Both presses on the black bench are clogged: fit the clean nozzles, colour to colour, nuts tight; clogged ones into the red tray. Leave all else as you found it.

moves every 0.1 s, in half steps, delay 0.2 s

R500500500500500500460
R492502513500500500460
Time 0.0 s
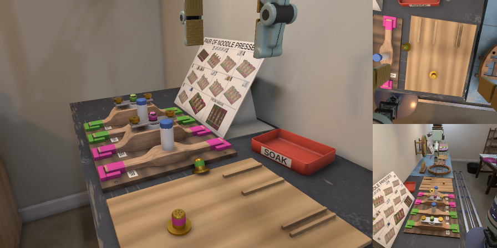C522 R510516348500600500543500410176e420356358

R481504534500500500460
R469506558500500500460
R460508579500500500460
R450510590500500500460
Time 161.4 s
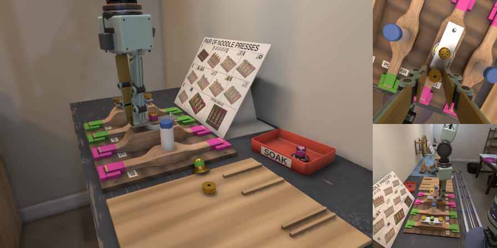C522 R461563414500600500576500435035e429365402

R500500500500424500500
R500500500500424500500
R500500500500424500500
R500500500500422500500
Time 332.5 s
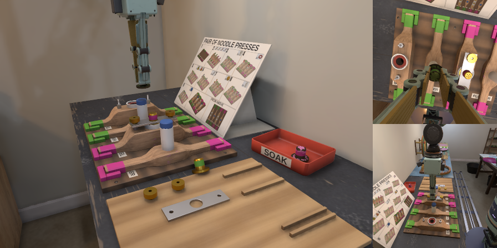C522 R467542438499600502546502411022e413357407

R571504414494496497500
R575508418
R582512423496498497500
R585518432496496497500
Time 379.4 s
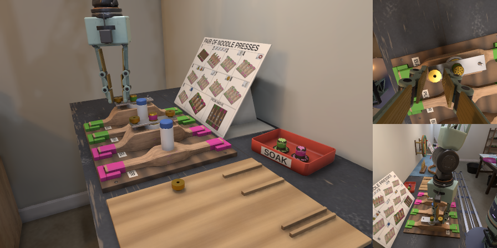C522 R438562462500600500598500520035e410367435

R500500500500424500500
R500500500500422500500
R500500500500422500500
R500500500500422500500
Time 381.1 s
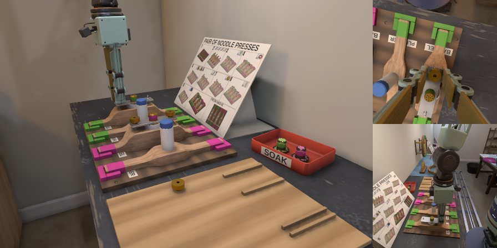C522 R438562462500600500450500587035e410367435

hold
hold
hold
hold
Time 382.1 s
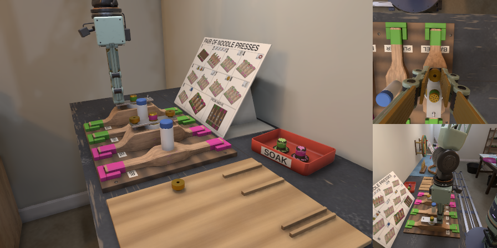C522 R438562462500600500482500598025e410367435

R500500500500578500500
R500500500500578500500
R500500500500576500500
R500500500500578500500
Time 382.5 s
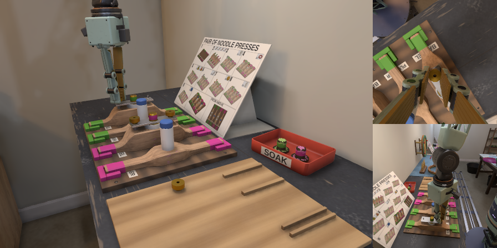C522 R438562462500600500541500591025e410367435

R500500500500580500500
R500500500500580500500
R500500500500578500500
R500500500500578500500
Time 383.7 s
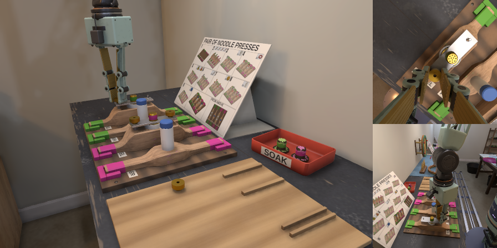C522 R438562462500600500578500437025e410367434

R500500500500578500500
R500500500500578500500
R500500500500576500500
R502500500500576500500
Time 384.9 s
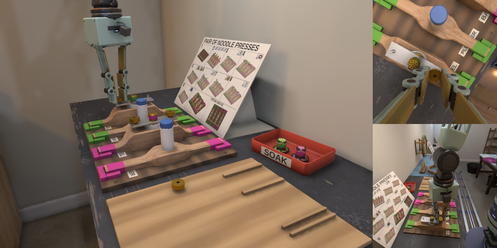C522 R438563462500600500420500440025e410367434

R500500500500576500500
R500500500500578500500
R500500500500572500500
R500500500500564500510
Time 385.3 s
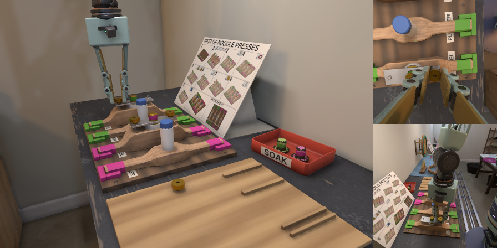C522 R438563462500600500400500495025e410367435

R500500500500544500500
hold
R500500500500502500500
hold
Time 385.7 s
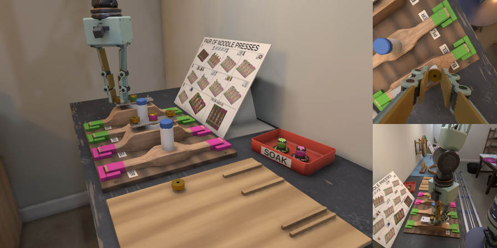C522 R438563462500600500404500528035e410367435

R500500500500480500500
R500500500500454500500
R500500500500436500500
R500500500500428500500
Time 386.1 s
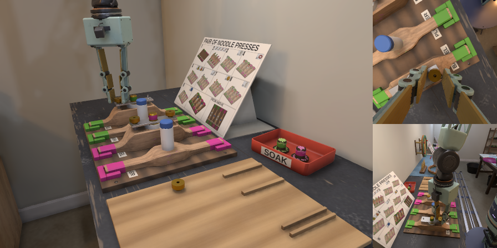C522 R438563462500600500401500511035e410367435

R500500500500424500500
R500500500500422500500
R500500500500422500500
R500500500500424500500
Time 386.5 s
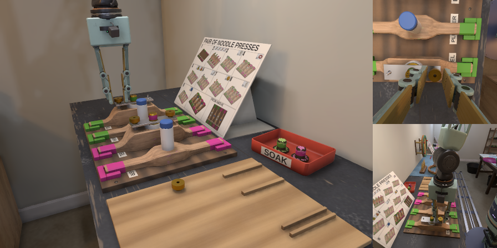C522 R438563462500600500411500455035e410367434

R500500500500422500500
R500500500498420500500
R500500500498420500500
R500500500500422500500
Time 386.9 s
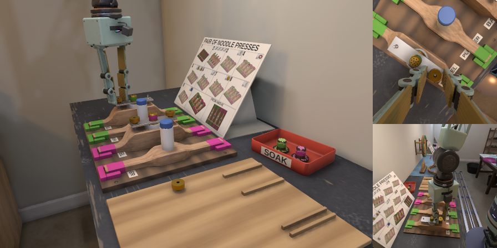C522 R438563462500600500453500412035e410367435

R500500500500424500500
R500500500500424500500
R500500500500422500500
R500500500500424500500
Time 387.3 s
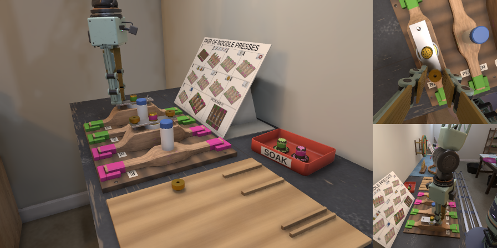C522 R438563462500600500511500401035e410367435

R500500500500424500500
R500500500500424500500
R500500500500422500500
R500500500500420500500
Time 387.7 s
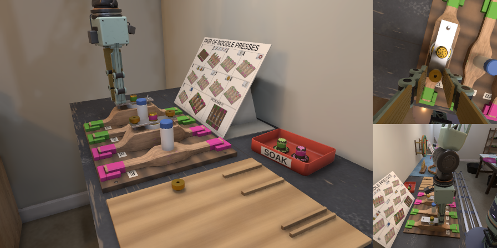C522 R438563462500600500565500424035e410367435

R500500500500420500500
R500500500500422500500
R500500500500422500500
R500500500500424500500
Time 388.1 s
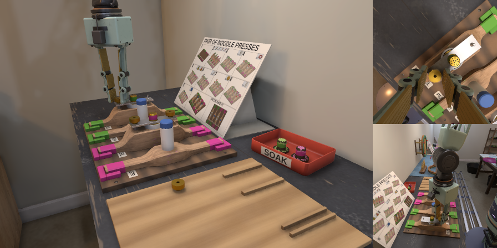C522 R438563462500600500597500476035e410367434

R500500500500424500500
R500500500500422500500
R500500500500422500500
R500500500500424500500
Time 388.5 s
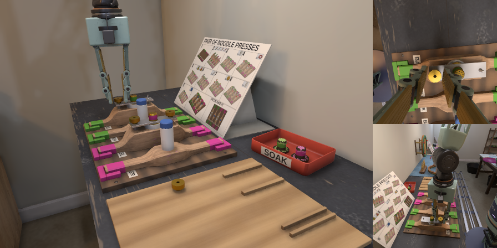C522 R438563462500600500594500535035e410367435

R500500500500424500500
R500500500500422500500
R500500500500420500500
R500500500500420500500
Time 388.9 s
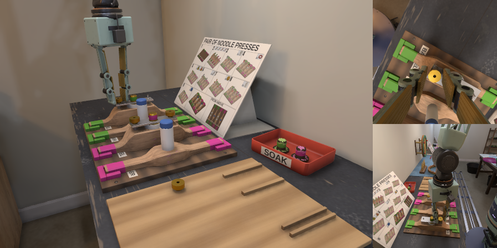C522 R438563462500600500558500582035e410367435

R500500500500422500500
R500500500500424500500
R500500500500424500500
R500500500500426500500
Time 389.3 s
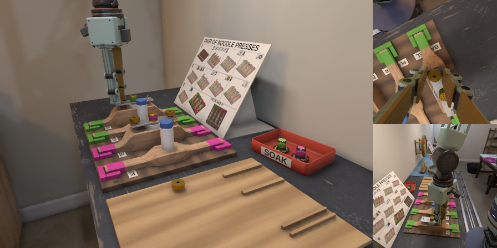C522 R438563462500600500500500600035e410367435

R500500500502432500500
R500500500502450500500
R500500498500476500500
R500500500
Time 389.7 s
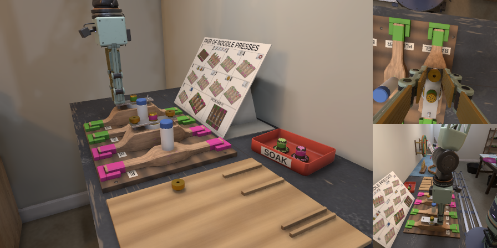C522 R438563462500600500452500588035e410367435

hold
R500500500500502500481
hold
hold
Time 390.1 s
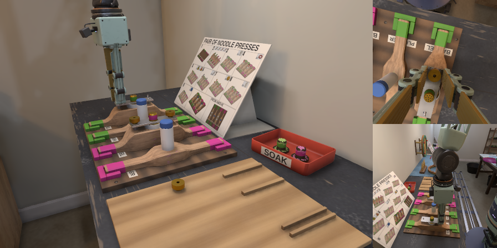C522 R438563462500600500450500587035e410367435

hold
hold
hold
hold
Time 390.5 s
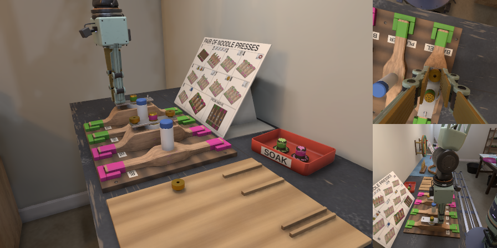C522 R438563462500600500450500587025e410367435

hold
R500500500500526500500
R500500500500554500500
R500500500500568500500
R500500500500574500500
R500500500500576500500
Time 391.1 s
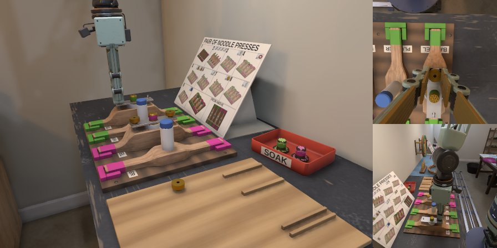C522 R438563462500600500482500598025e410367434

R500500500500576500500
R500500500500578500500
R500500500500578500500
R500500500500578500500
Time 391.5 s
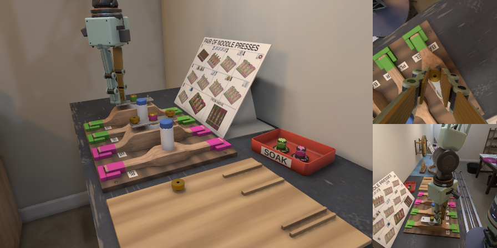C522 R438563462500600500541500591025e410367434

R500500500500580500500
R500500500500580500500
R500500500500578500500
R500500500500576500500
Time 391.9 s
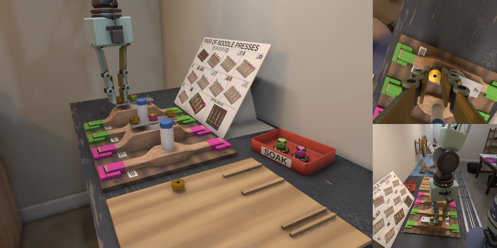C522 R438563462500600500586500551025e410367435

R500500500500576500500
R500500500500578500500
R500500500500578500500
R500500500500578500500
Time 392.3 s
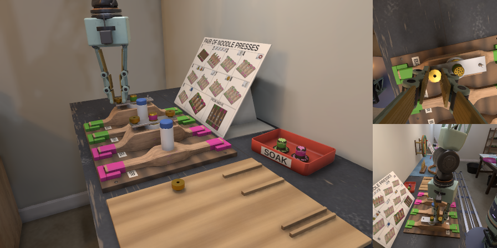C522 R438563462500600500600500494025e410367435

R500500500500580500500
R500500500500580500500
R500500500500578500500
R500500500500576500500
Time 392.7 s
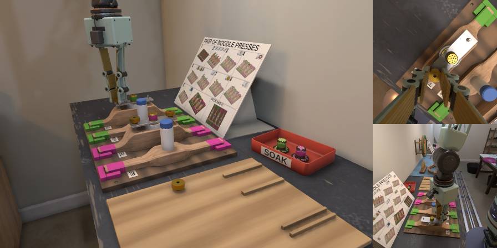C522 R438563462500600500578500437025e410367435

R500500500500576500500
R500500500500578500500
R500500500500578500500
R500500500500576500500
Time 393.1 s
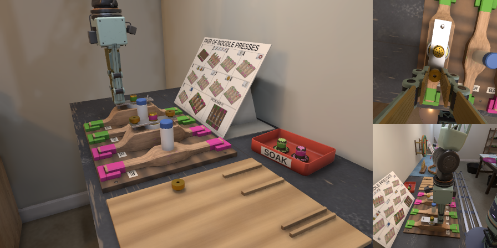C522 R438563462500600500529500404025e410367435

R500500500500578500500
R500500500500580500500
R500500500500580500500
R500500500500578500500
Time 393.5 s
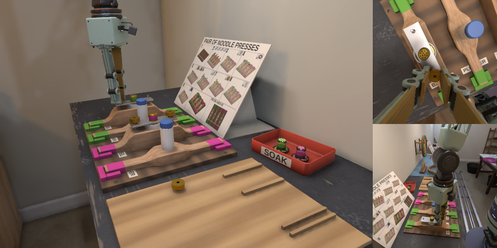C522 R438563462500600500469500405025e410367435

R500500500500576500500
R500500500500576500500
R500500500500578500500
R500500500500578500500
